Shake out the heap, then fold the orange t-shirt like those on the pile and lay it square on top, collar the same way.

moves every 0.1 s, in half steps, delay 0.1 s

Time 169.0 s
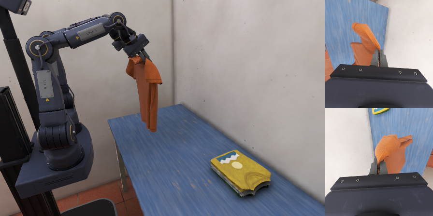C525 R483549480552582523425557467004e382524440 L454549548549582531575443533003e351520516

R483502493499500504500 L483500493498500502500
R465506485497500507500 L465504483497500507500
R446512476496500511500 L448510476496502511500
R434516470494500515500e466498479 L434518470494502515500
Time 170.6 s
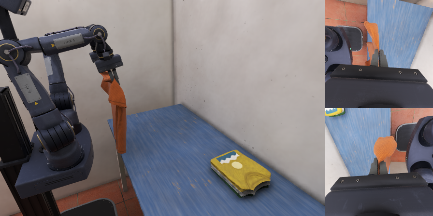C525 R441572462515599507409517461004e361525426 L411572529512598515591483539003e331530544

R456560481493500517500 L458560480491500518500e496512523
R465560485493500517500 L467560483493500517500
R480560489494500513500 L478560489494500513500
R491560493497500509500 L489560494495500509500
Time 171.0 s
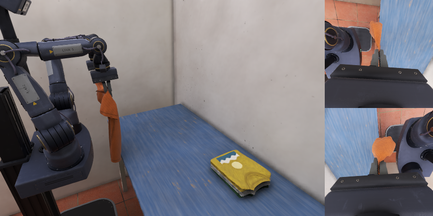C525 R432585458503600501408503460004e360525425 L403585526500600509592497540003e331532547

R495562497499500504500e506500515 L495562497
R499562496e505502517 L500562498500500502500
R500564498e506502515 L500564500
R500566498e510500515 L500566498
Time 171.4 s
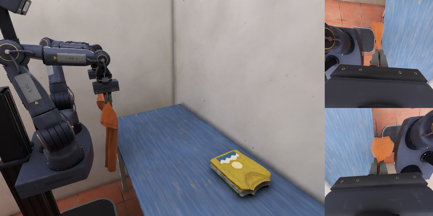C525 R432599458500600500408500460004e361525429 L403599526496600508592501540003e331530544

R500568498e513500518 L498566498
R498568498e516500522 L498568498
R500554498e515500518 L500554498
R500540498e512500514 L500540498
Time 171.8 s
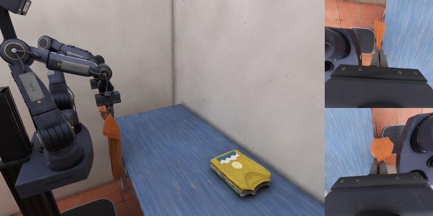C525 R432613458500600500408500460004e365525433 L402613526496600508592501540003e335526537

R500518498 L500518498
R498504498
hold
hold
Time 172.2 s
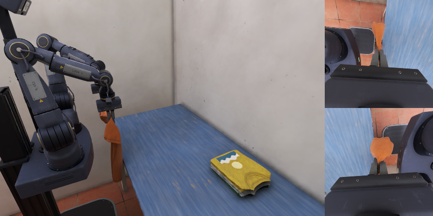C525 R432617458500600500408500460004e365525434 L403617526496600508592500540003e335525535

hold
hold
R502500498 L500500500
R504500499 L502500500
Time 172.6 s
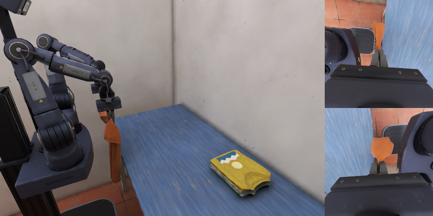C525 R432617458500600500408500460004e366525434 L403617526496600508592500539003e336525534

L502500500
R500500498
L500500498
hold
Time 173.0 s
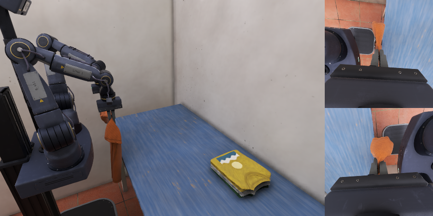C525 R432618458500600500408500460004e366525434 L403617526496600508592500539003e336525533

hold
hold
hold
hold
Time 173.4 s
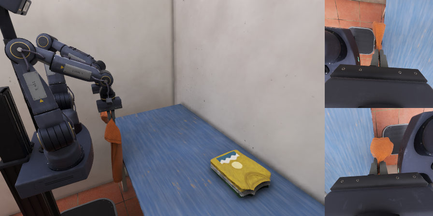C525 R432618458500600500408500460004e366525434 L403618526496600508592500540003e336525533

hold
hold
hold
hold
